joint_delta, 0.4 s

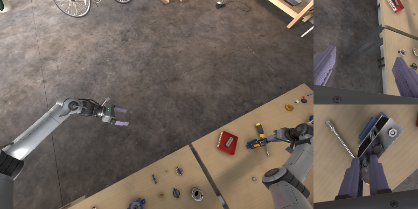R joints 13 32 56 48 -34 -80 -8, 313 -729 148, 0 0 -100, 34 94 0, 16. L joints 42 50 -63 83 -57 24 -133, 462 171 260, -4 -80 -59, -89 -24 38, 94. Torso joints 712. Base. Camera 219 -2 972, 40 -2 -92, -4 -100 0

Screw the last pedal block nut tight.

R496581414408311593224500 L501500500500500500500500
